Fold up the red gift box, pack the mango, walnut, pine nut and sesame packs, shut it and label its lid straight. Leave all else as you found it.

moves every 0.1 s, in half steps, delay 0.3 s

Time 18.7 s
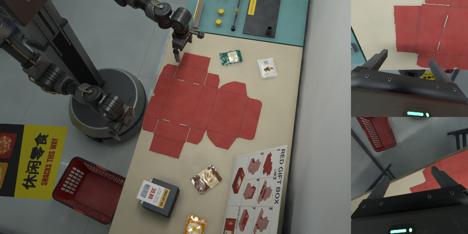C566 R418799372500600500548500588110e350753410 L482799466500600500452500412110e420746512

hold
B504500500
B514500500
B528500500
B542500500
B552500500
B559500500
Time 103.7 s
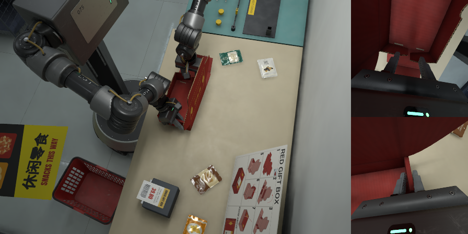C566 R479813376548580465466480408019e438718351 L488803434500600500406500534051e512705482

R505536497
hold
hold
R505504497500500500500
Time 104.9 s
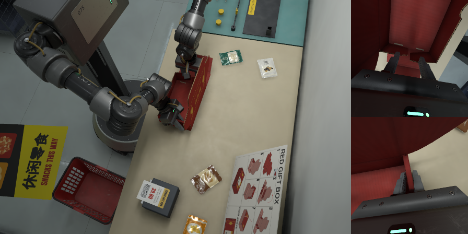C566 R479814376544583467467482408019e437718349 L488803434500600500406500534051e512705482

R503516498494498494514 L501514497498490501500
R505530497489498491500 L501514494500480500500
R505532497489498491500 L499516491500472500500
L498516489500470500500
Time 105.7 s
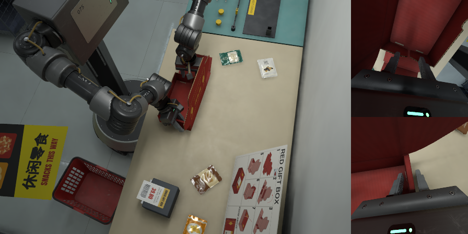C566 R479815376544583467469480407032e438719350 L488803433500600500401500515051e512707481

R506488498505502482500
R506482501512502482500
R504480502521502484500
R507480503523502485471
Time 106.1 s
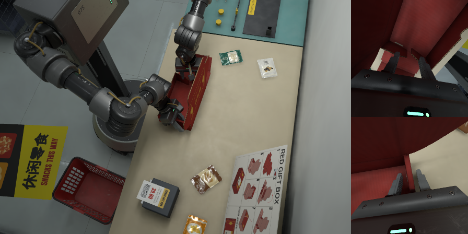C566 R479813376547583469467484407036e436718348 L488803432500600501400500509052e511707481

R506488501517500489500
R506494501
hold
hold
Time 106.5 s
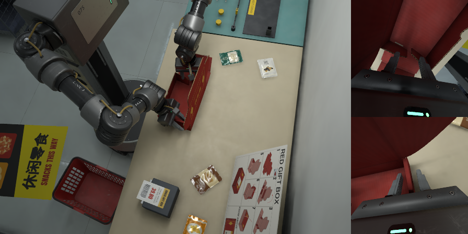C566 R480810377554582479465499406027e429716339 L488803432500600501400500509052e511707481

hold
L503508501499504498515
R503502501501500502497 L501480504505530489500
L501444512511558481500e480414456
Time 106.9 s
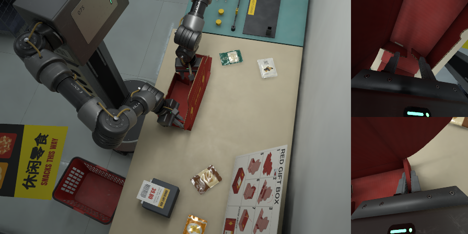C566 R480809377555581480466500406009e428716338 L488803432500600501400500509052e511707481

L509426521517576475500e471390449
L521422532517578472500e477398469
L533436546518580473500e478406485
R500504500500500500500 L546448556518578473500e487412502
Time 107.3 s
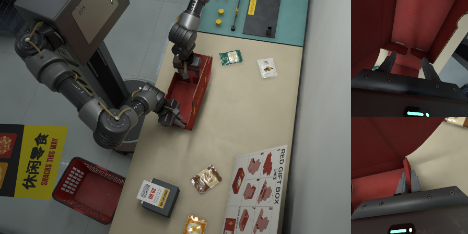C566 R480809377554582480466500406009e428716338 L489794434511599504408509539067e508694474

L554472567518580473500e494442513
L553488573517578475500e509476528
L551502577517578475500e516496535
L550508580516578473500
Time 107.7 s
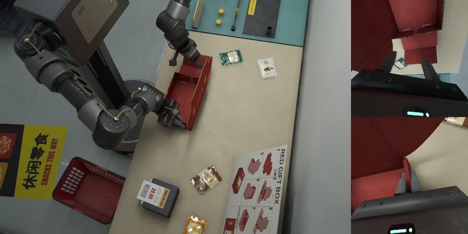C566 R480810377554582480466500406009e428716338 L496784444532595504445515582067e506679474

L550512580517578472500
L549516578517576475500
L543534565515564478500e547564603
L534556552511550483500e546592613
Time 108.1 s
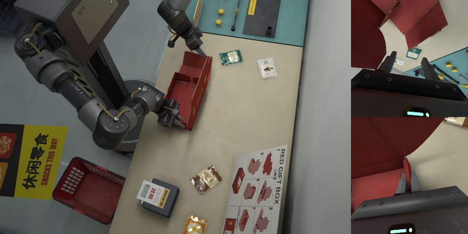C566 R480810377554582480466500406009e428716338 L506785460548587492498510599067e510680483

L524584530507530488500e533618601
L515596512e517632592
L507570500e503598558
L502530499
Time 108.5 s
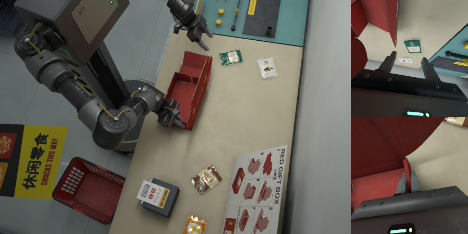C566 R480810377554582480466500406009e428716338 L513794470553582481533500594067e519696504

hold
hold
hold
L502502499
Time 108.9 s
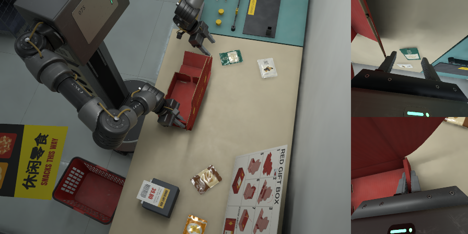C566 R480810377554582480466500406009e428716338 L514803471554582481534500594067e519708512

R500504500500500500495
L501504494
L500502486
L492494467
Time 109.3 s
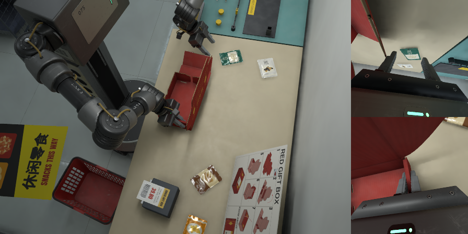C566 R480810377555582480466500406009e428716338 L514803470554582480534500594067e519708512

L486480454
L485472452
L485468459e485460423
L487468463e481448424
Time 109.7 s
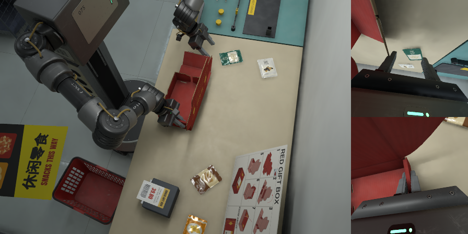C566 R480810377554581480466500406009e428716338 L513802465554582480534500594066e518707504

L487470463e480450427
L484472453e474456428
L481476446e466452419
L478482438e462466417
